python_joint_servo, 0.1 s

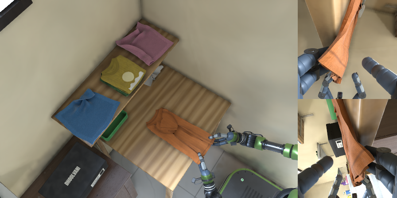R joints -7 -20 82 -25 65 -146, 455 -61 821, 78 62 -14, -17 0 -98, 41, tips 0 -29 146, 12 29 147, -12 29 147. L joints -3 -19 81 -30 68 -141, 454 64 821, 75 -65 -13, 17 0 99, 41, tips 0 30 146, 12 -28 147, -12 -28 147. Torso joints 598. Base. Camera 368 557 2493, 29 -34 -90, -81 -58 -4
right.servo_j([-0.117, -0.353, 1.436, -0.440, 1.137, -2.557])
right.gripper.move(0.041)
right.move_thumb(0.000, -0.029, 0.146)
right.move_index(0.012, 0.029, 0.147)
right.move_middle(-0.012, 0.029, 0.147)
left.servo_j([-0.057, -0.338, 1.421, -0.520, 1.186, -2.462])
left.gripper.move(0.041)
left.move_thumb(0.000, 0.030, 0.146)
left.move_index(0.012, -0.028, 0.147)
left.move_middle(-0.012, -0.028, 0.147)
torso.move(0.598)
base.move(0.000, 0.000, 0.000)

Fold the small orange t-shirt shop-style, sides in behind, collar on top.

right.servo_j([-0.115, -0.350, 1.422, -0.440, 1.146, -2.559])
right.gripper.move(0.032)
right.move_thumb(0.000, -0.024, 0.146)
right.move_index(0.012, 0.024, 0.147)
right.move_middle(-0.012, 0.024, 0.147)
left.servo_j([-0.059, -0.334, 1.406, -0.517, 1.195, -2.469])
left.gripper.move(0.031)
left.move_thumb(0.000, 0.024, 0.146)
left.move_index(0.012, -0.023, 0.147)
left.move_middle(-0.012, -0.022, 0.147)
